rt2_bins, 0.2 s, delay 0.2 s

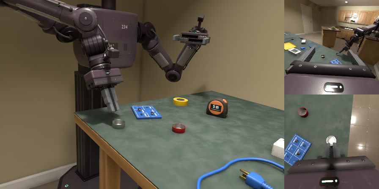R 473 -252 915, 48 5 -87, 10 -99 0, 8. L 451 125 1130, 40 -91 -7, -92 -40 4, 110. Camera 1001 -620 1135, -71 65 -26, 66 75 6

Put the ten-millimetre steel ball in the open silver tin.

0 130 128 127 128 128 128 255 128 128 128 128 128 128 0
